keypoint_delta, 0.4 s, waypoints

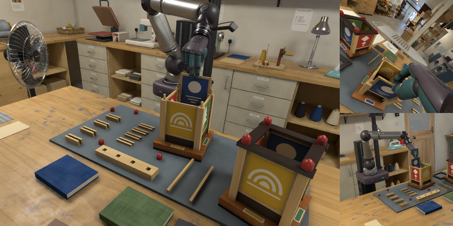R 104 230 795, -3 100 -8, -44 -8 -90, 0, tips 14 40 124, 23 52 125, 6 54 125, -10 43 56, -22 42 51. Base. Camera 493, 2 44 90, 100 -5 0

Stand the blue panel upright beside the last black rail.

R500559501502500503499499495t508546469i493471482m498475483r500500500l500500500 B500500500
